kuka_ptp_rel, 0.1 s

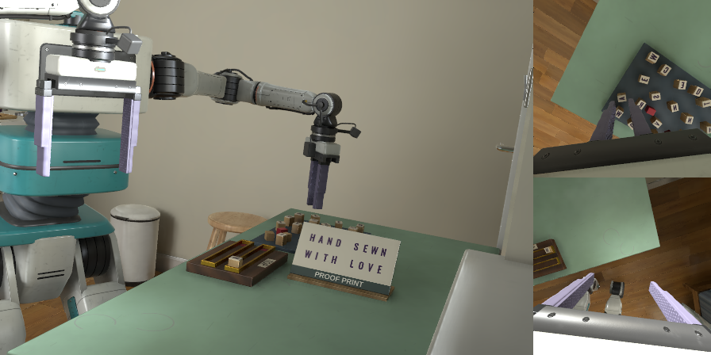R joints 110 37 -91 105 -71 96 -111, 417 -141 227, 0 0 -100, 0 -100 0, 128. L joints 99 116 -100 99 -94 89 49, 213 633 67, 0 0 -100, 91 -41 0, 30. Torso joints 301. Base. Camera 1331 -632 418, -71 68 -17, 68 73 11

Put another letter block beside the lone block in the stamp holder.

L: PTP_REL {A1 -0.13, A2 -0.05, A3 -0.48, A4 -0.20, A5 -0.03, A6 -0.61, A7 -0.12}
